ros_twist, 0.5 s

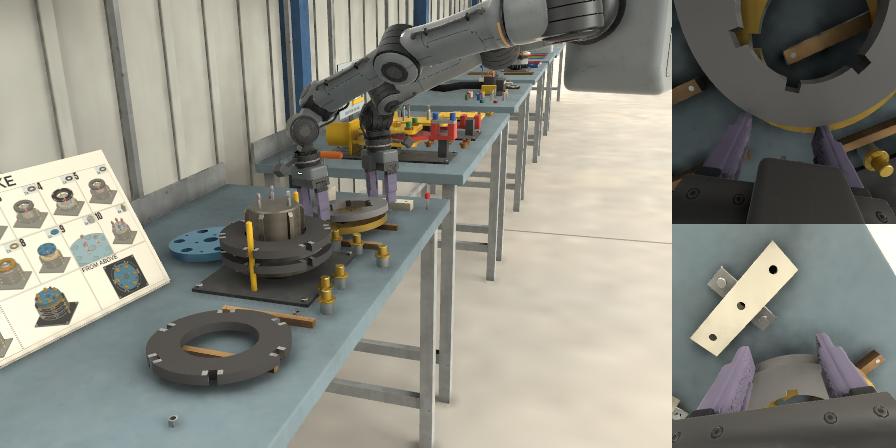R 576 35 50, -9 3 -100, -96 26 9, 64. L 630 237 46, -10 -4 -99, -96 25 9, 64. Base. Camera -388 1354 523, 62 -72 -32, -77 -64 -3

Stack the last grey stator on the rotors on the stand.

right_twist: {linear: {x: 0.026, y: -0.050, z: 0.150}, angular: {x: 0.01, y: -0.06, z: 0.17}}
right_gripper: {position: 0.064}
left_twist: {linear: {x: -0.001, y: -0.044, z: 0.155}, angular: {x: 0.02, y: -0.05, z: 0.16}}
left_gripper: {position: 0.064}
cmd_vel: {linear: {x: 0.000, y: 0.000}, angular: {z: 0.000}}
